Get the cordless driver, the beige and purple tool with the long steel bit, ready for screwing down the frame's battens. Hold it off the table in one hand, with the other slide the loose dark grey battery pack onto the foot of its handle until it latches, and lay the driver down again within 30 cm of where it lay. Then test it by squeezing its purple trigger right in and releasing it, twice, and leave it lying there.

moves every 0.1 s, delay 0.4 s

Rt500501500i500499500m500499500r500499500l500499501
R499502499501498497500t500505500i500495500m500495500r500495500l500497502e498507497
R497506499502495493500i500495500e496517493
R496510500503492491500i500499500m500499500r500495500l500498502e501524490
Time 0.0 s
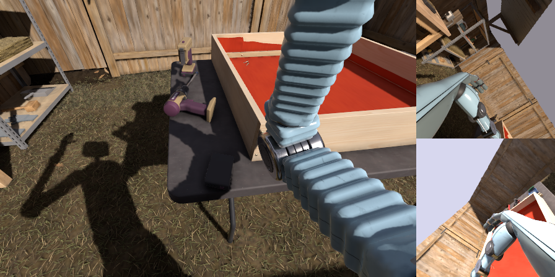C543 R540490351459497591591503542108t516523626i525655627m507655627r489656622l472656603e537563309 L409519306576489564564497423108t516477626i525345627m507345627r489344622l472344603e386574193

R495512500504490488500t500504501i500497501m500498500r500498500 L501499499
R494513499504489487500t500501500i500499500m500499500 L501499499
R494513498504488487500t500504501i500496501m500498501
R494513498504488487500t500500499i500500499m500499500
R494513499504489487500
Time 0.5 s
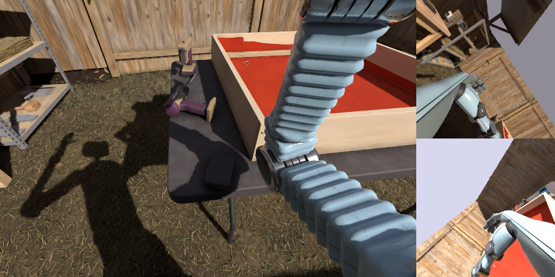C543 R538493351450499587586491550107t516528626i525651627m507651627r489650622l472653605e537570306 L409519306576489564564497423108t516477626i525345627m507345627r489344622l472344603e386574193

R493512499504489487500
R493512499504489486500t500499500
R494512499504489486500
R494513499504489487500
R493512499504488487500e533511481
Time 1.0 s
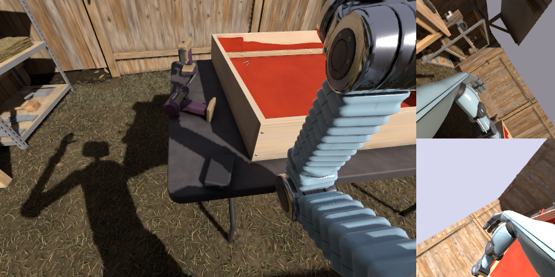C543 R533501350433508574568467565102t516530626i525649627m506649627r489650622l472652606e548584298 L409519306576489564564497423108t516477626i525345627m507345627r489344622l472344603e386574193

R493512500504488487500e534508481
R493512500504489487500
R493512500504489487500
R493512500504489487500
R493512499504489487500
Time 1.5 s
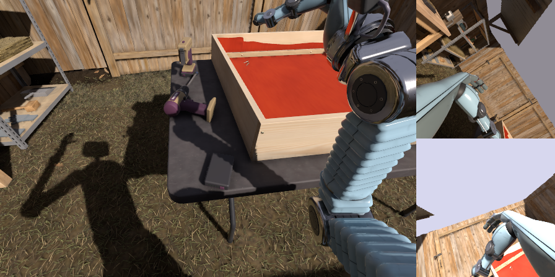C543 R528509349422523559540446574103t516529626i525649627m506649627r489650622l472652606e564593289 L409519306576489564564497423108t516477626i525345627m507345627r489344622l472344603e386574193

R492512499504489487500
R492512500504488486500
R492514499503488486500
R492515498503489487500
R492515498503489487500
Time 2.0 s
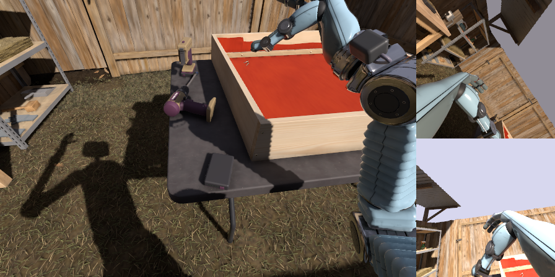C543 R523516348419540544508434575103t516529626i525649627m506649627r489650622l472652606e581593280 L409519306576489564564497423108t516477626i525345627m507345627r489344622l472344603e386574192

R492516498503489486500
R492518497503489486500
R491520496502489486500
R491522495501489486500
R491522494501489486500e502492505
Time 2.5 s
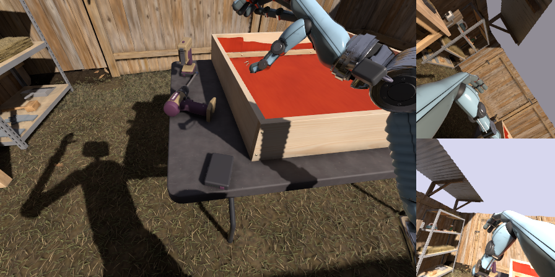C543 R519525346424558529474432569103t516529626i525649627m506649627r489650622l472652606e596585274 L409519306576489564564497423108t516477626i525345627m507345627r489344622l472344603e386574193

R492524492501489485500
R492526491501489485500
R492528491500489486500
R491531490499489486500
R491533488499489485500
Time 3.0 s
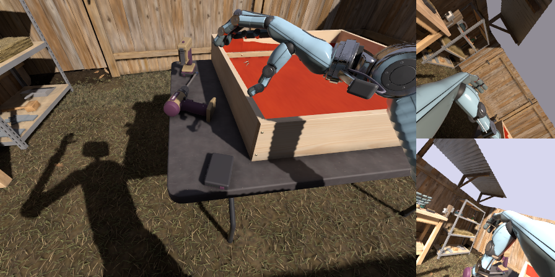C543 R514538343438576517443441557103t516529626i525649627m506649627r489650622l472652606e602577275 L409519306576489564564497423108t516477626i525345627m507345627r489344622l472344603e386574193

R492535487499490485500
R493538486498491485500
R493540485497491484500
R492540484497491485500
R492539484498491486500
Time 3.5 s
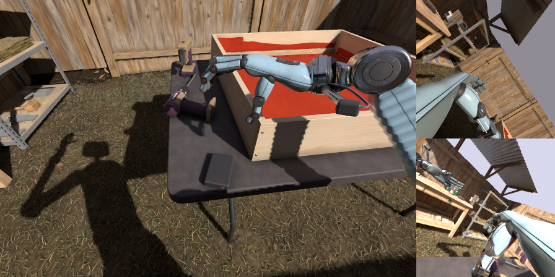C543 R510556336459591505418461542103t516529626i525649627m506649627r489650622l472652606e602574277 L409519306576489564564497423108t516477626i525345627m507345627r489344622l472344603e386574193

R494534486498492487500
R495527489498494490500
R497517493499496494500
R499507497
hold
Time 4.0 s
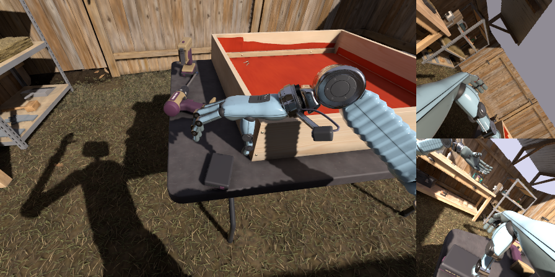C543 R508577328484599497405486529103t516529626i525649627m506649627r489650622l472652606e601572280 L409519306576489564564497423108t516477626i525345627m507345627r489344622l472344603e386574193

R500499500500500500500
Rt500501500i500498500m500499500r500499500
R500507499t500503502i500494500m500495500r500495500l500495500
R501518497t500505501
R501524496t500506500i500494500m500495500r500495500l500496499
R501525497i500494500m500495500r500495500l500497499
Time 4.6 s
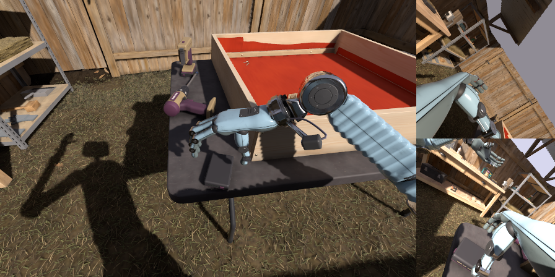C543 R507585325495600494403496523103t516529626i525649627m506649627r489650622l472652606e600572281 L409519306576489564564497423108t516477626i525345627m507345627r489344622l472344603e386574193

R501521498i500494500m500495500r500495500l500495500
R501517499i500494500m500495500r500495500l500495500
R500511500t500504499i500494501m500495500r500495500l500496500
Ri500494500m500495500r500495500l500496500
Rt500505500i500494500m500495500r500495500l500496500
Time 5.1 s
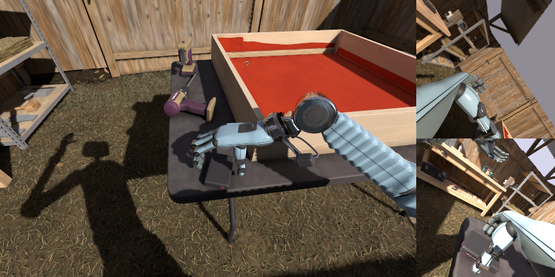C543 R507594324495600494403496523091t516534629i525641627m506642627r489643622l472646606e600577277 L409519306576489564564497423108t516477626i525345627m507345627r489344622l472344603e386574193

Rt500505500i500495500m500495500r500495500l500496500
Rt500505500i500494500m500495500r500495500l500496499
Rt500498500i500499500m500495500r500495500l500496499
Rm500495500r500495500l500496500
Rm500495500r500495500l500495500
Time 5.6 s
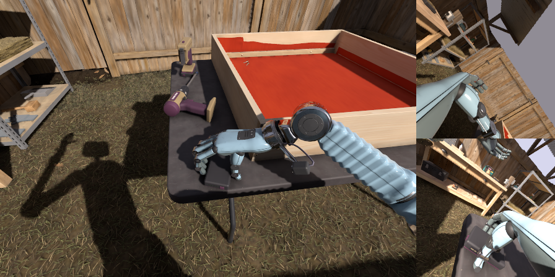C543 R507600324495600494403496523078t516538627i525631627m506634627r489635622l473638607e600579275 L409519306576489564564497423108t516477626i525345627m507345627r489344622l472344603e386574193

Rt500507501i500496500m501500500r500495500l500494500
Rt500516501i500491500m500498500r500498500
Rt500523501i499486500m500496500r500497500
Rt500521501i499486500m500494500r500496500
Rt500520500i499483499m500491499l500498500 Lt500499500i500501500m500501500r500501500l500501501
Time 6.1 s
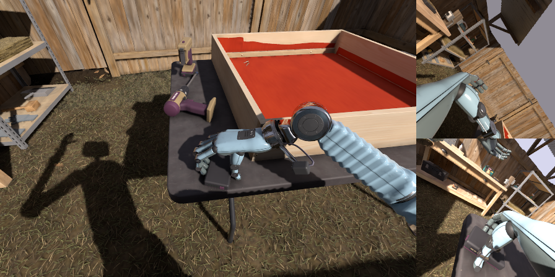C543 R507599324495600494403496523073t516539627i525629627m506627627r489627622l473630606e600579276 L409519306576489564564497423108t516477626i525345627m507345627r489344622l472344603e386574193

R499492500501498500500l500497500 Lt500492502i500512500m500512500r500512500l500507503
R499479501501496499500 Lt500490502l500509503
R499463503502493498500 L507502506500501503500t500490500i500505500m500505500r500505500l500506501
R499453504504491497500 L517506517500503508500t500494500i500499500m500499500r500503500l500503499
R499449506505488497500 L526510526500505513500t500496501i500502501m500501500
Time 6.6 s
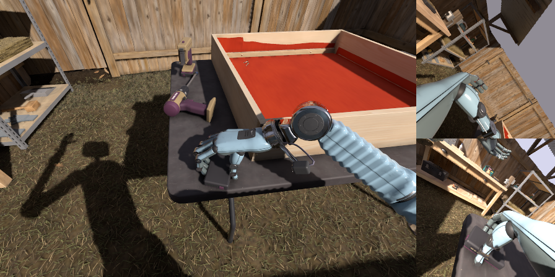C543 R507599324495600494403497523063t516548629i525627627m507628627r489627622l473626606e600579276 L409519306576489564564497423108t516476626i525346627m507346627r489345622l472345604e386574193

R500449507505485496500 L531512531500506516500t500500499i500504500m500503500
R500454507505484495500 L534513534500506517500t500497500i500503500m500502500
R501460507505484495500 L536513535500507517500t500492500i500506501m500503501
R502465507505484496500 L536514535500507517500t500499499i500501500m500501500
R502469507506483496500 L537514535500506518500t500496499i500504500m500503500
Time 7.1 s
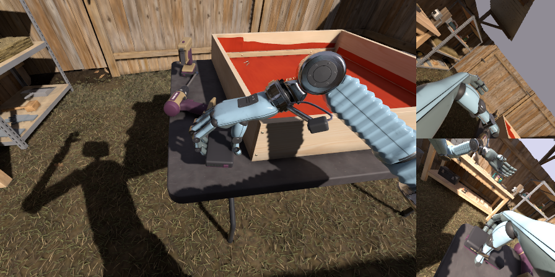C543 R507577326501600500400501505063t516548629i525627627m507628627r489627622l473624606e597568287 L418523314580500560559506420094t516466629i525356628m506355627r489357622l472355606e383573199

R502474507506483495500 L537513535500506518500t500504499i500499500m500500499e494476545
R503477507506484495500 L536513535500506518500t500498500i500502500m500502500
R503479506506484495500e486471511 L536513535500506518500t500503499i500497499m500499500
R503480506506484495500e492465507 L536513535499506517500
R504481506506484495500e492464505 L536513534499506517500
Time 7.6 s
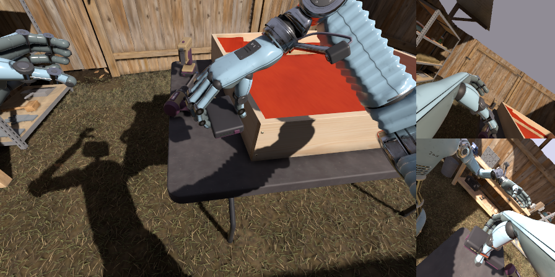C543 R508559331507599510403510477063t516548629i525627627m507628627r489627622l473624606e586553301 L436531331583524550545523414086t516462628i525360628m506358628r489357622l472355606e378565221

R504482507506484496500e490466504 L536514533500506518500
R504482507506484496500e489466503 L534515532500506518500
R504481506506484495500e487467502 L532516530500505518500
R504481506506484495500e486468501 L530517527500504518500
R504482506506484495500e486469499 L529518526500504519500
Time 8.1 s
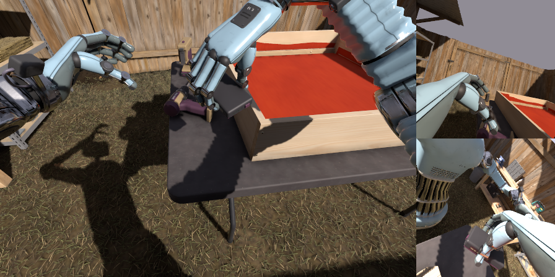C543 R510547336512596526419524447063t516548629i525627627m507628627r489627622l473624606e578536307 L458541352575554539522535409089t516464627i525358627m506358627r489357622l472355606e380555247

R504482507506484495500e483470499 L527519525499504519500
R504481507506484495500e483472497 L526519523499503518500
R504482506506483495500e484468495 L524521521500502518500
R504482506506483495500e485463490 L523522520500502519500e514498515
R504481505507484495500e485462487 L521521518500502519500e527496524
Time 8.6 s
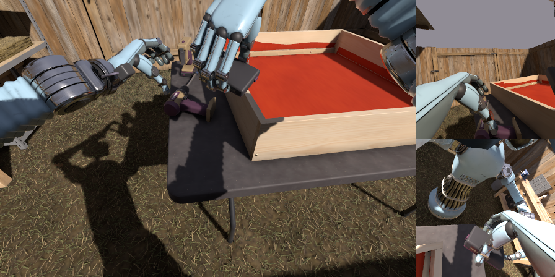C543 R513538340510592539442537428063t516548629i525627627m507628627r489628622l473624606e571518307 L474552368555577532500538408089t516464627i525358627m506358627r489357622l472355606e391552269

R504483506506485496500e484465486 L520523517499501519500
R505485506505487496500e484472488 L519525516499501519500
R504487504505489497500e486478491 L518525515500501519500
R502491502503493498500e490485493 L517525514500501518500
L515524513499501518500
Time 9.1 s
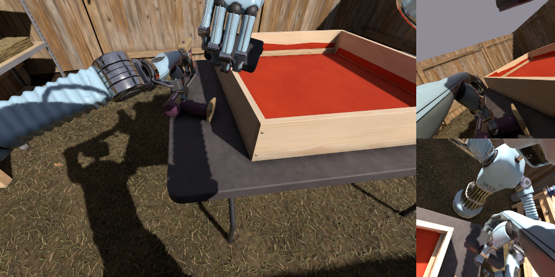C543 R514529345504587550468549419063t516548629i525627627m507628627r489628622l473624606e561500304 L484564379529591529484535408089t516464627i525358627m506358627r489357622l472355606e405549284

R500498499501500499500t501517499 L513521511500501516500
L511518509500501513500
R500499499500500500500 L507511505500500508500
L503503501
L501500499
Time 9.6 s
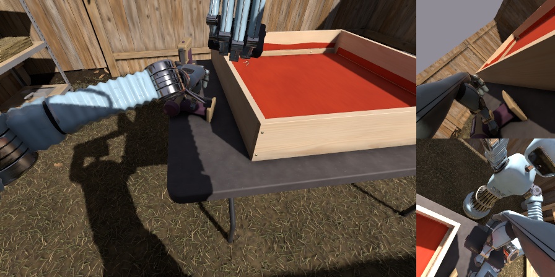C543 R516524347499583555485554418063t516548629i525627627m507628627r489628622l473624606e555490299 L492579388494596527470524408089t516464627i525358627m506358627r489357622l472355606e420547294

hold
hold
hold
hold
R500498498
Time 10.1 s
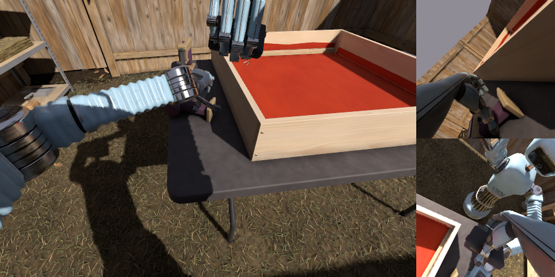C543 R516524347500583555485555418064t516547628i525627627m507628627r489628622l473624606e555490299 L494583390484595527468521408089t516464627i525358627m506358627r489357622l472355606e427547297

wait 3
L499510501t500495501i500506501m500505500r500505500l500505500
L498522503
L497526504i500505500m500505500r500505500l500505500
L498524503t500496500i500504500m500505500r500505500l500505500
L498519502t500496500i500504500m500505500r500505500l500505500
L498515501t500496500i500505500m500505500r500505500l500505500e502505499
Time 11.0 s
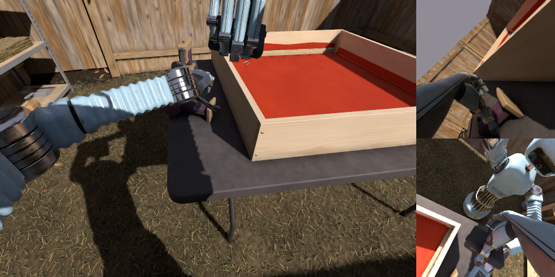C543 R516524347500583555485555418064t516547628i525627627m507628627r489628622l473624606e555490299 L494585390485595528468522408087t516463627i525359627m506359627r489358622l472356606e427549297

L499508501t500495500i500505500m500505500r500505500l500505500e501501500
Lt500495500i500505500m500505500r500505500l500505500
Lt500495500i500505500m500505500r500505500l500505500
Lt500495500i500505500m500505500r500505500l500505500
L500499499t500495500i500505500m500505500r500505500l500505500
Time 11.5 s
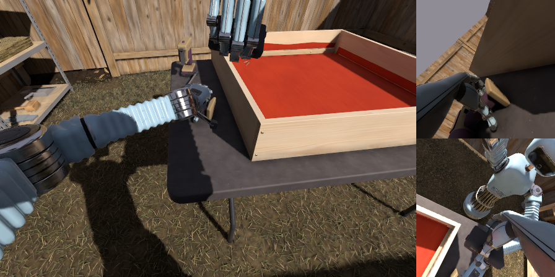C543 R516524347500583555485555418064t516547628i525627627m507628627r489628622l473624606e556490299 L492597392484595527468521408072t516456628i525368628m506368627r489367622l473365606e429555296

Lt500495500i500505500m500505500r500505500l500505500
Lt500495500i500505500m500505500r500505500l500505500
Lt499500500i500505500m500505500r500501500l500505500
Lt500501500i500505500m501500500l500505500
Li500500499m500499500l500505500
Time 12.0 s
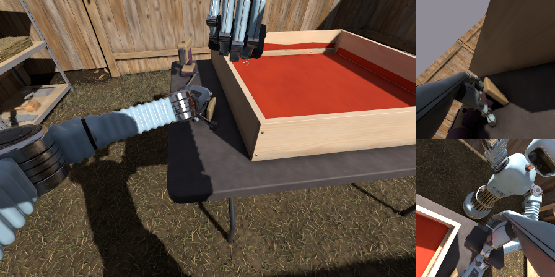C543 R516524347500583555485555418064t516547628i525627627m507628627r489628622l473624606e555490299 L493598392485595527468521408056t516448628i525376628m506376627r489375622l473374606e429555296

Lt500492500i500503500m500502500r500501500l500502500
Lt500484499i499508499m500506499r500502500
Lt501478498i499513499m500508499r500504500
Li499513498l500501500
Lt501481498i499516498m500510499l500504500
Lm500511498r500505500
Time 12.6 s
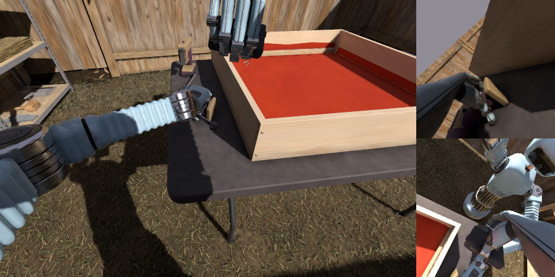C543 R516524347500583555485555418064t516547628i525627627m507628627r489628622l473624606e555490299 L492598392484595527468521408050t516446628i525381627m507379627r489377622l472382606e429555296

hold
Lt500484497
hold
L498500499
hold
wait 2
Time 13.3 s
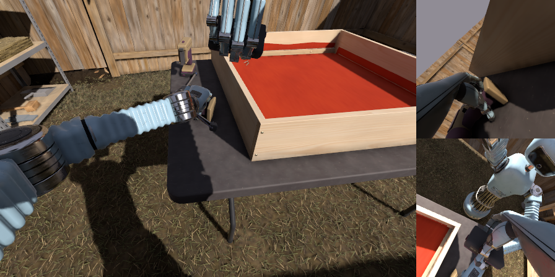C543 R516524347500583555485555418064t516547628i525627627m507628627r489628622l473624606e555490299 L493598392485595528468522408042t517439628i525382627m507380628r489377622l472384606e429555296

L498495499498499496500
L497491499497499491500
L497487499496499487500
L496485499495499485500
L496484499495500483500
R500498499500499500500 L495483499495500482500
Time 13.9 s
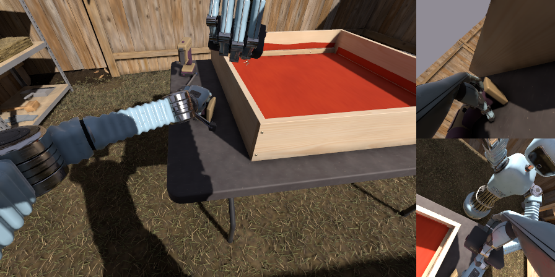C543 R516524347500583555485555418064t516547628i525627627m507628627r489628622l473624606e555490299 L492597392486595528468522408042t516439628i525382627m507380628r489376623l472384606e428555295

R500499498502495499500 L494484498495499482500
R499500497504491498500 L494484499495499482500
R500500496505487498500 L493484499495500482500e488496495
R500501496505485497500 L492483499495500482500e487494494
R499502496505485496500 L490476497495500482500e485492493
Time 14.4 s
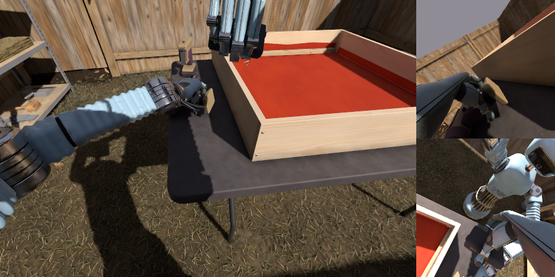C543 R516524347499583555485554417064t516547628i525627627m507628627r489628622l473624606e555490299 L491590392513597521474523406042t516440628i525382628m507380628r489376623l472383605e421554293

R499501496505485496500 L488467493496500483500e483489492
R499500496505484497500 L487456489497500486500
R498501495506484497500 L487448485499501488500
R498501495506484497500 L488449476502504491500
R499501496505484497500e505496496 L489458466504507494500
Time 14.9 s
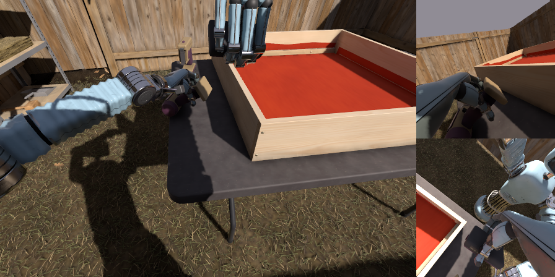C543 R515525346490579561508562422064t516547628i525627627m507628627r489628622l473624606e557489298 L488581391544589512482522404042t516439628i525382628m507380628r489377623l472385606e414552289

R499501496505485497500 L492470458507511498500
R499501496505485497500 L495479453509514500500
R499502497506484496500 L497487450511515502500
R497504498505484496500 L498491451512515503500
R492509500504487497500 L499493454511515503500
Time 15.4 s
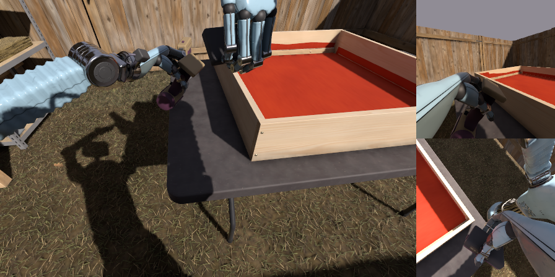C543 R513527345475573564535568436064t516547628i525627627m507628627r489628622l473624606e561487296 L482559379564577506482522404042t516440628i524382628m507380628r489377623l472385606e401545281

R488513504504490498500 L499494458510514503500e486509477
R486514506502494499500e492503504 L499495466509511502500e490509481
R487512505 L499494475507508502500e494509487
R493506502 L500494486505505502500e498506494
Le500503499
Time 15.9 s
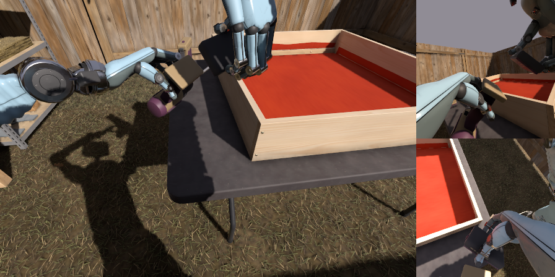C543 R510530345461569561556570456064t516547628i525627627m507628627r489628622l473624606e563488295 L480554353564577501458536417042t516440628i524382628m507380628r489377623l472385606e388547265

L501495499503501500500
L500495499504501500500
R500498498
L500496499504500501500
hold
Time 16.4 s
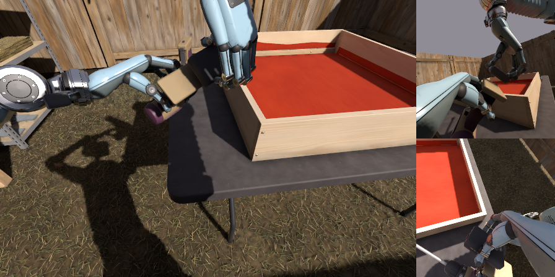C543 R505535347459568560559570460064t516547628i525627627m507628627r489628622l473624606e560489297 L480554342562579499447540425042t517440628i524382628m507380628r489378623l472385606e384550259

hold
hold
hold
hold
L500496498
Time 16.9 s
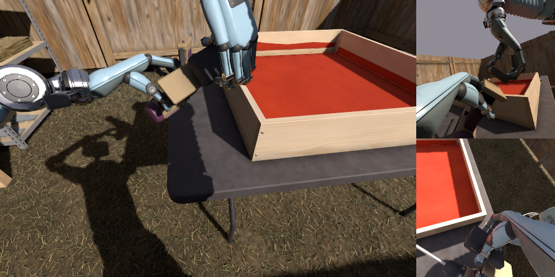C543 R505535347459568560559570460064t516547628i525627627m507628627r489628622l473624606e560489297 L480553342562579500447542426042t517440628i524382628m507380628r489378623l472385606e385551259

L500496498503500500500
hold
L500496499
hold
R496499497500499499500
R489501494499499498500
R483503492498499498500
R481504490497499497500
R482503489498499498500
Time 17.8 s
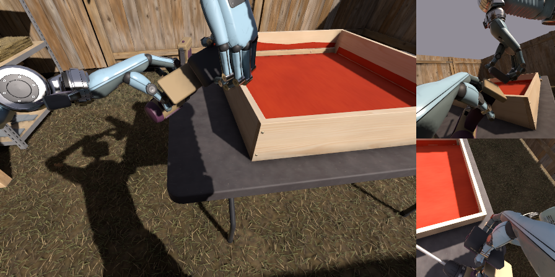C543 R505535347459568560559570460064t516547628i525627627m507628627r489628622l473624606e560489297 L480553342562579500447542426042t517440628i524382628m507380628r489378623l472385606e385551259

R484502487499499499500
R487502486
R489501487e493496498
R491501489e494496498
R493501491e495498499
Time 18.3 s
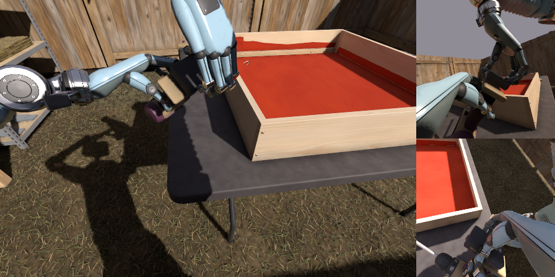C543 R496538343461572557563566459064t516547628i525627627m507628627r489628622l473624606e551490299 L480553342562579500447542426042t517440628i524382628m507380628r489378623l472385606e385551259

R495501495
R496502500
R496505504
R495509507
R494511509 Li500514497m499508497l500499500
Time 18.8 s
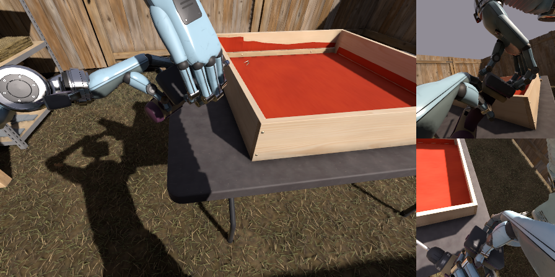C543 R490540338461573557563566459064t517547628i525627627m507628627r489628622l473624606e547488299 L480553342562579500447542426042t516440628i524382628m507381628r489378623l472385606e385551259

R493511508
R493510507t500518500i499483499r500496500
hold
R498503501
R503495495
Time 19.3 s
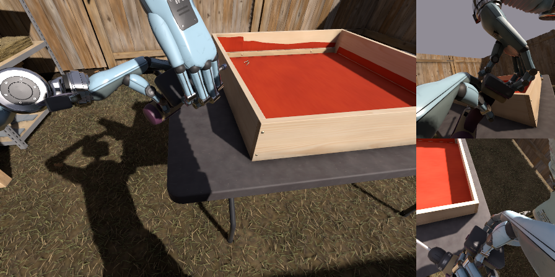C543 R489542340461573556563565458064t517548628i525628627m507628627r489628622l473624606e545490300 L479555343561579500447541425042t515440628i523382628m507381628r489378623l472385606e385551259

R506489492
R507488491
R506491493
R504494495
hold
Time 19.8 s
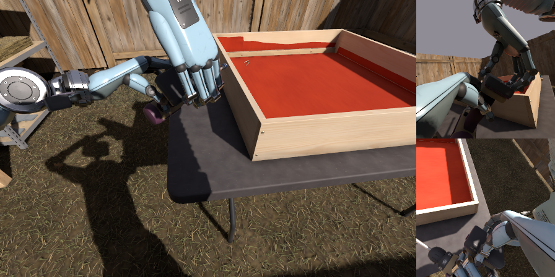C543 R490541339461573556563566459063t517548628i525628627m507628627r489628622l473624606e546490300 L480554342562579500447541426042t515440628i523382628m506381628r489378623l472384606e385551259

R502495496
hold
R501497498t500509500i499491500m500495500r500498500
R500500500t500499500i500500501m500499500r500500499e498498499
R499501500t500498500i500502500m500502500r500502500l500502500
Rt500496500i500504500m500504500r500504500l500505500
R503494495t500490499i500511499m500512499r500512500l500516500
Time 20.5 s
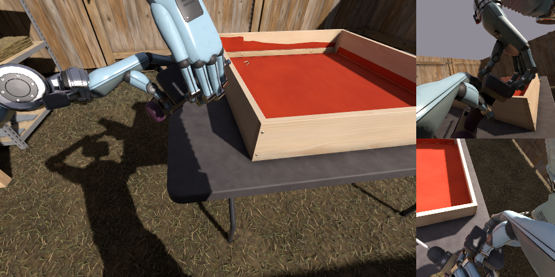C543 R491539337461573556563566459063t517548628i525628627m507628627r489628622l473624606e548489299 L481552342562579500446543427042t516440628i523382628m506381628r489378623l472384606e385551259

R507487490t500484500i500520499m500519499r500519500l500523500
R514484483t500488500i500515500m500514500r500514500l500517501
R523484476t500496499i500506500m500506500l500508500
R531493474t500498498l501500502e535492488 L502496503503498501500
R537509476l500502500 L504498512502495501500e503488508
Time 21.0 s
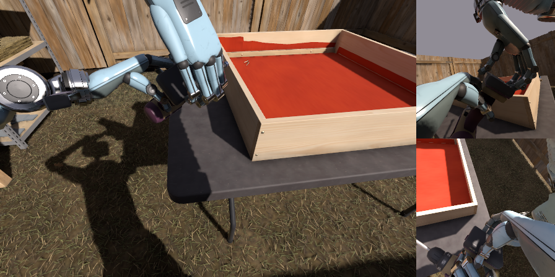C543 R491539337461573556563566459075t517543628i525634627m507634627r489634622l473631606e548488298 L480554342562579500447542427042t516440628i523382628m506381628r489378623l472384606e385551259

R541522478 L506500521501493502500
R541528480 L508502528501491503500
R539528481 L510502533501490504500
R536526483e535511488 L511502537501488504500
R531522485 L512507540502486505500
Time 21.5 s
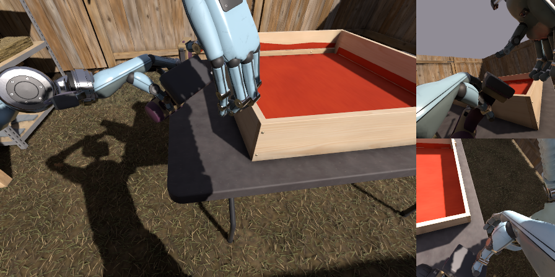C543 R504535326460572557563567460099t517532628i525648627m507648627r489648622l473649607e564485293 L481554345561579502449541425042t516440628i523382628m506381628r489378623l472384606e385549261

R524517487 L513511542502486507500
R515511492 L512520536503488509500
R507504496 L512530525505491511500t500482497m500508498
L510537512507494513500
L509539502508497514500
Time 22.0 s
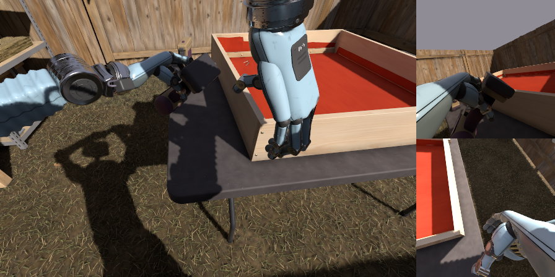C543 R523549318460572557563567460100t517531626i525648627m507648627r489648622l473651607e585492287 L486559362555583509460535415042t516440628i523382628m506381628r489378623l472384606e395546275

L509532497509499516500e512518503
L508522495509500517500
L508513495509500518500
L507512495508500518500
L505511497507500516500
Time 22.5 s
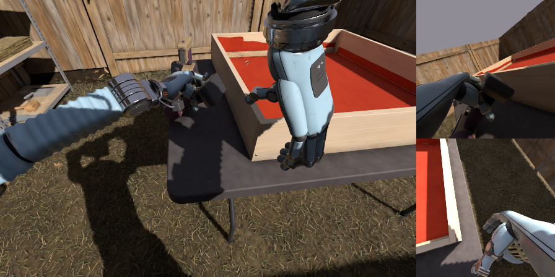C543 R528553315461573556563566459100t517531626i525648627m507648627r489648622l473651607e589494285 L493580377533592521468532411043t515440628i523382628m507380628r489378623l472384606e408558284

L504510497507500515500
L503508497506499513500
L503506497505500511500
L502505498504500509500
L502503498503500508500
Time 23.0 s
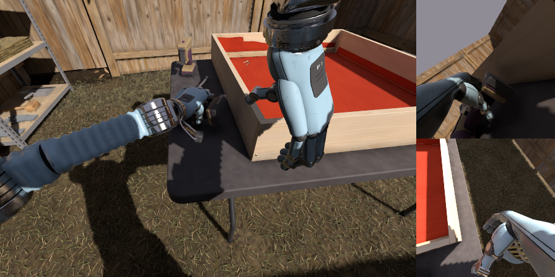C543 R528553315461573556563566459100t517531626i525648627m507648627r489648622l473651607e589494286 L495591376504594533458531415043t515440628i524382628m507380628r489377623l472384606e414563286

L501500499503500505500
L500497499502500502500
L500497498
hold
hold
